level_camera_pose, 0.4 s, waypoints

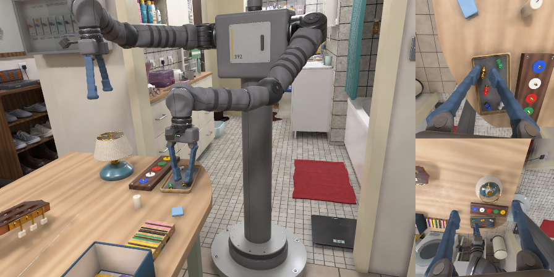R -359 146 957, 0 100 0, 0 0 100, 124. L -105 417 849, -6 99 -12, -90 0 43, 21. Camera 453, -2 32 95, 100 6 0
R410536489500600500500500600124 L474604462494599488410500543021

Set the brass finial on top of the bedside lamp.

L473608463494599488410500543021
